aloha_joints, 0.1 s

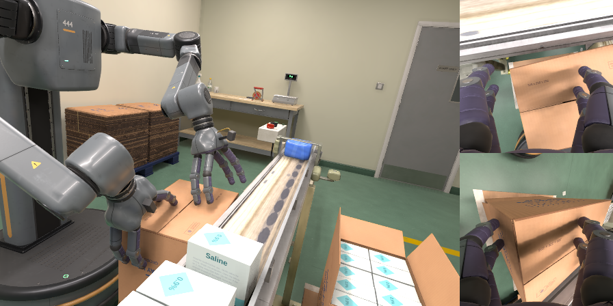R joints 75 67 -110 78 -45 55 78, 597 -308 652, 3 58 -82, 4 82 58, 145, tips 22 -78 177, 22 86 176, -22 86 176, -22 -77 176. L joints 92 8 -118 85 67 -54 162, 720 -125 716, 41 -9 -91, -30 -95 -4, 151, tips 22 88 176, 22 -88 176, -22 -88 176, -22 88 176. Torso joints 511. Camera 886 -823 1031, -21 94 -28, 96 25 12
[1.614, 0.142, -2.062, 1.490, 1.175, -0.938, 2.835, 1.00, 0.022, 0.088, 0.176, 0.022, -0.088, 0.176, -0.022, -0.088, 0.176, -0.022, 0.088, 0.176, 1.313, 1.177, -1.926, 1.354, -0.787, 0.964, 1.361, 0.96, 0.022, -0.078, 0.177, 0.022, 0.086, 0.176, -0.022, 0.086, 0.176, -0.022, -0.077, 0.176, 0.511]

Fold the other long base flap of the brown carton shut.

[1.626, 0.144, -2.053, 1.500, 1.183, -0.956, 2.829, 1.00, 0.022, 0.088, 0.176, 0.022, -0.088, 0.176, -0.022, -0.088, 0.176, -0.022, 0.087, 0.176, 1.315, 1.178, -1.927, 1.356, -0.791, 0.962, 1.365, 0.86, 0.022, -0.076, 0.177, 0.022, 0.082, 0.178, -0.022, 0.082, 0.178, -0.022, -0.073, 0.177, 0.511]
